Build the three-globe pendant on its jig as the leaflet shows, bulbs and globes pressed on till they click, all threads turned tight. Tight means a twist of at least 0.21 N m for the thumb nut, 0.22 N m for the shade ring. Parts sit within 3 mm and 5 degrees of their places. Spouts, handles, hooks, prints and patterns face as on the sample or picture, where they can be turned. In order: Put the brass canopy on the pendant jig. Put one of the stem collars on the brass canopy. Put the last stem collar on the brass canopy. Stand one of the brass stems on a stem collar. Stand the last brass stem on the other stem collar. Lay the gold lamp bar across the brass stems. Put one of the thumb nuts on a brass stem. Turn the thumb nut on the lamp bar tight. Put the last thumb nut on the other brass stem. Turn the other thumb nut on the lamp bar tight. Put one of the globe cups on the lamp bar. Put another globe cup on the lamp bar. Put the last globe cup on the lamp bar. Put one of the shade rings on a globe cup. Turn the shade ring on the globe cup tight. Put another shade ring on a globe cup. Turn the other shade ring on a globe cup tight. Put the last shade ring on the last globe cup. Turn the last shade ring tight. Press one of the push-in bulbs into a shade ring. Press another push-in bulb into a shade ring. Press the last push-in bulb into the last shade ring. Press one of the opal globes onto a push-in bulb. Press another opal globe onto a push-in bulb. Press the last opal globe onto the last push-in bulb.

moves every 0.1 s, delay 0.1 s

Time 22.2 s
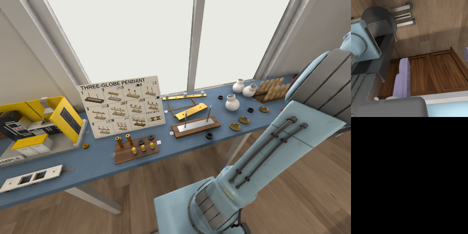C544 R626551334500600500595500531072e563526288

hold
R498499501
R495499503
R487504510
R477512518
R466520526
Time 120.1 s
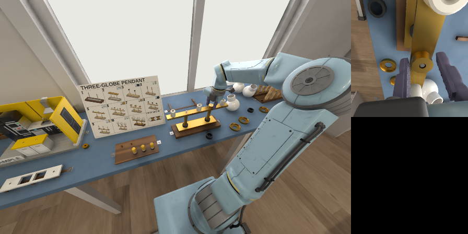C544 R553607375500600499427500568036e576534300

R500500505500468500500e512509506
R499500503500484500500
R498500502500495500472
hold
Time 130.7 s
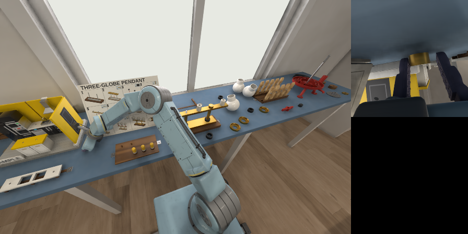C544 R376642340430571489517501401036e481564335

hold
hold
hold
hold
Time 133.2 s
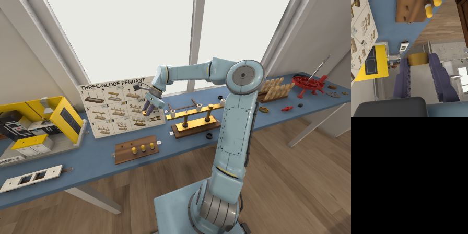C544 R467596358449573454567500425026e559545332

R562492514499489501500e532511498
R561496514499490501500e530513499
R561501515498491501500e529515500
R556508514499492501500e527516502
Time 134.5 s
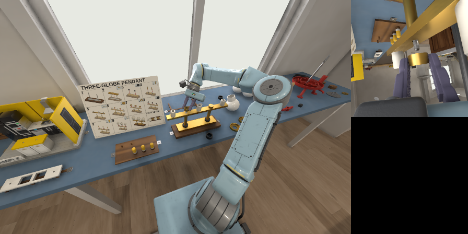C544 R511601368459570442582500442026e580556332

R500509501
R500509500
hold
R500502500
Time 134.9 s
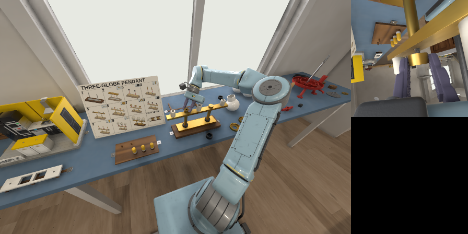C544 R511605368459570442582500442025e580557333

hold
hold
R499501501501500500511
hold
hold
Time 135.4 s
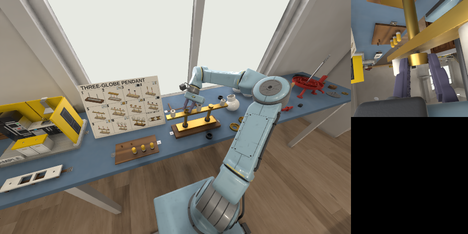C544 R511605368459570442582500443030e580557333

hold
R500500500501500499500
R498501501509500494500
R497502502517500488500
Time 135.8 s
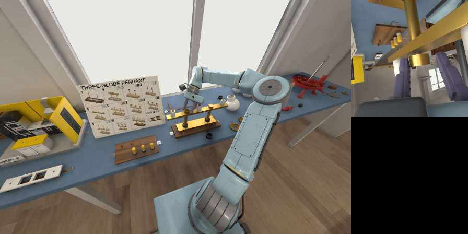C544 R511605368460572444582500443036e579555331

R498502502521501485500e483471477
R500503501522499485500
R501502499523487487500
R499502496524474488500
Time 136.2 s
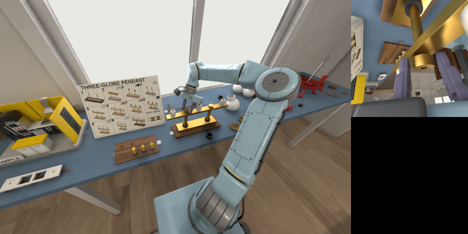C544 R511606368479593469584500445036e571542321

R499503495525461491500e491483480
R500502493524452495500e502489481
R501501493515448498500e511498489
R501500493506447500500e515507500
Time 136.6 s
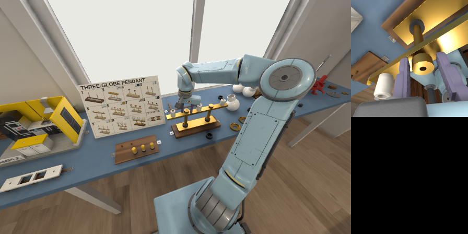C544 R511607366499600498600501505036e571538314

R502500494501448500500e517511506
R505500493500448500500e517512506
R505500494500448500500e516512506
R506500495500449500500e515513506
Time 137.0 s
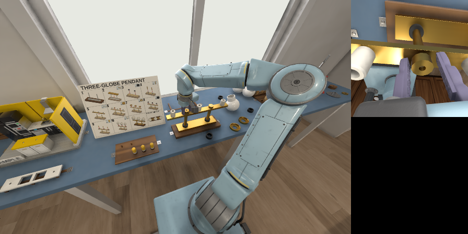C544 R512607363500600500567500575036e578543316

R507500497500450499500e514512506
R508500499500450499500e514513506
R507500500500451500500e515517509
R507500501500451500500e514516509
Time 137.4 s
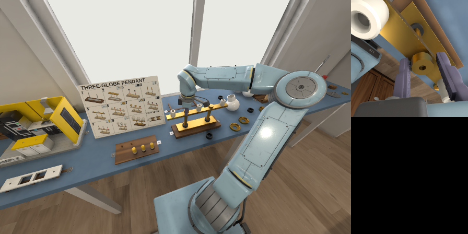C544 R515607362500600500497500600036e584549319

R507500503500451500500e510512507
R506500504500452500500e507509505
R506500504500452500500e506509505
R505500505500452500500e505508505
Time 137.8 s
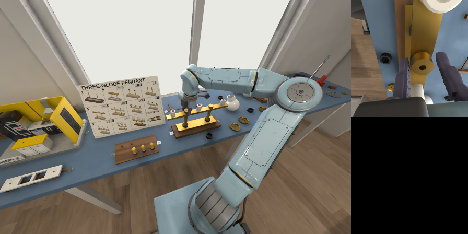C544 R518607363500600500431500573036e588554322

R503500506500454500500e503507505
R500500506500460500500e500505506
R499500504500470500500e499503505
R498501503500484500500e499502504
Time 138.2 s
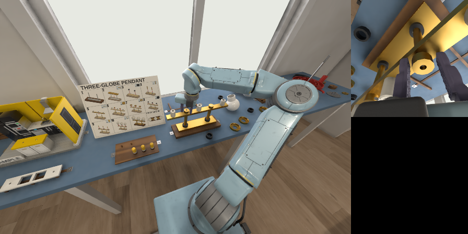C544 R518607365500600499402500518036e588556324

R498501501500495500472
hold
hold
hold
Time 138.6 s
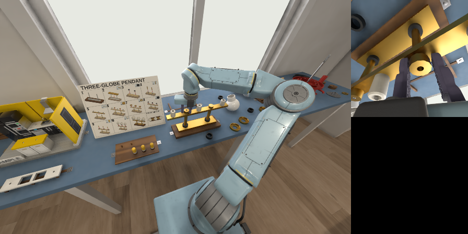C544 R518607366500600499400500509027e588556325

hold
hold
R500499500500505500500
R500499498500520500500
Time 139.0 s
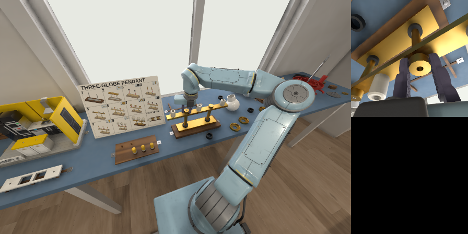C544 R518607366500600499400500510027e588556325

R499500496500535500500
R498500496500544500500e486474479
R497500496500548500500e481468475
R496500496500550500500e485477482
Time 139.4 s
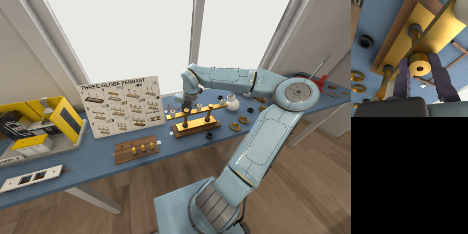C544 R517607365500600499420500560027e583547318

R496500497500549500500e488485489
R495500498500549500500e487487491
R495500499500550500500e486487491
R494500500500552500500e484486492
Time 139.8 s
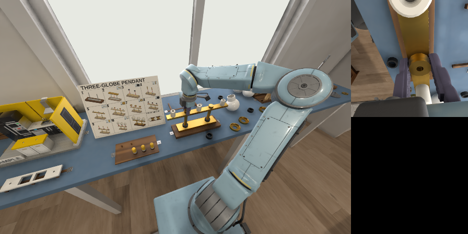C544 R515607363500600500481500598027e578541314

R494500502500553500500e482486492
R494500503499554500500e480486491
R495500504499555500500e479486491
R496500505500556500500e478487491
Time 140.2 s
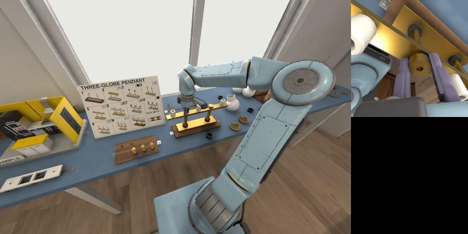C544 R513607364500600500558500582027e569535310

R497500506500556500500e478488492
R498500506500556500500e477489492
R500500507500556500500e478490492
R501500507500557500500e479491493
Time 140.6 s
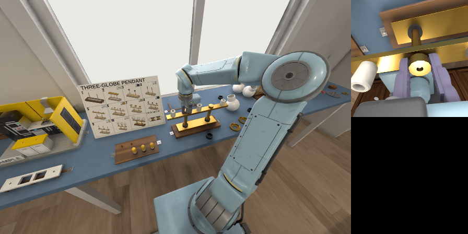C544 R511607366500600500599500512026e560530306

R502500506500556500500e480492494
R503500506500556500500e482493494
R505500505500557500500e484494494
R506500504500556500500e485495494
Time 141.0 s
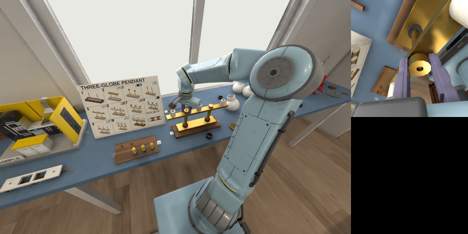C544 R512607368500600500574500433026e552527303

R506500503500556500500e486496494
R507500502500556500500e487496493
R507500500500556500500e489496493
R507500499500556500500
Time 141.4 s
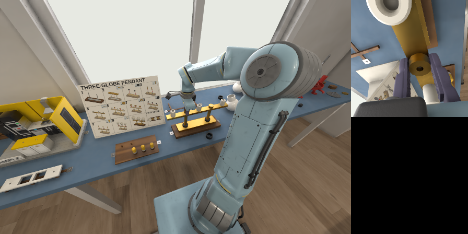C544 R515607370500600500499500400027e546525301

R507500498500557501500
R506500496500555500500
R505500496500553500500
R504500495500548500500e495498494
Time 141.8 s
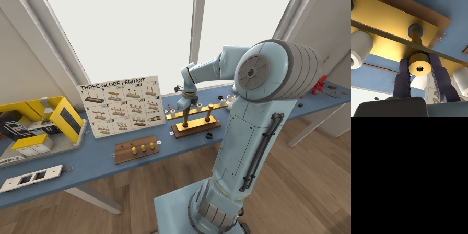C544 R517607368500600500425500434026e541524297

R503500496500540500500
R501500497500523500500
R501500499500508500500
hold
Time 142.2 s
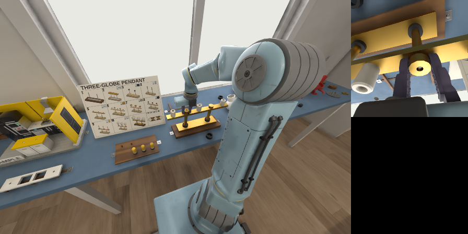C544 R518607367500600500403500476026e540523296

hold
R501500500500500500510
R501500500500500500509
hold
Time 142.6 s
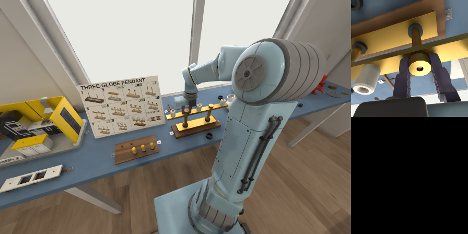C544 R518607367500600500403500476034e540523296

hold
R500500501500493500500
R502499503500482500500
R501499505500468500500
